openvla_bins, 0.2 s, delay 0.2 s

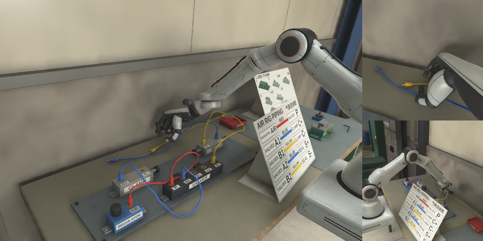R -88 89 1195, -45 89 5, -62 -35 70, 17, tips 24 40 155, 24 94 156, 9 62 105, -14 57 94, -30 56 85. Base. Camera 627, 5 -91 -42

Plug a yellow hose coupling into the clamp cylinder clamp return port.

119 136 124 129 112 120 32 128 128 128 128 128 128 128 128 128 128 128 128 128 128 128 128 128 128
